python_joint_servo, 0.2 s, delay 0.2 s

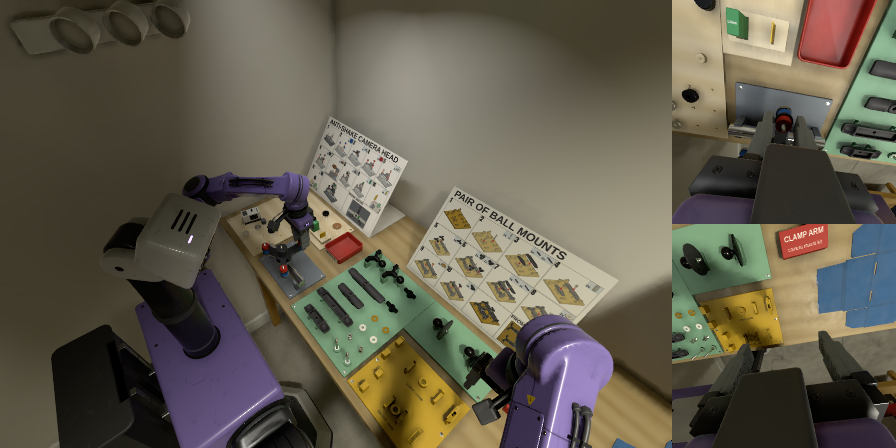R joints 169 68 41 98 56 150 142, 401 -409 228, 0 0 -100, 0 -100 0, 94. L joints 105 63 97 121 -25 -131 108, 405 225 95, 0 0 -100, 0 -100 0, 31. Torso joints 621. Base. Camera 102 -371 811, 42 57 -70, 79 -61 -2
right.servo_j([2.958, 1.182, 0.711, 1.706, 0.977, 2.623, 2.474])
right.gripper.move(0.094)
left.servo_j([1.836, 1.103, 1.701, 2.112, -0.442, -2.291, 1.888])
left.gripper.move(0.031)
torso.move(0.621)
base.move(0.000, 0.000, 0.000)

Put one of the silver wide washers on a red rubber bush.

right.servo_j([2.960, 1.184, 0.710, 1.707, 0.976, 2.624, 2.473])
left.servo_j([1.913, 1.103, 1.682, 2.074, -0.351, -2.354, 1.905])
